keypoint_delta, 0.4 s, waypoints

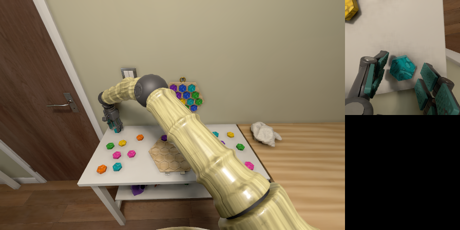R -401 620 700, 0 100 0, -89 0 45, 57. Base. Head -13 36. Camera 661, 0 59 81, 100 0 0

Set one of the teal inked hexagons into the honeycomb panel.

R501514500499500502498499500
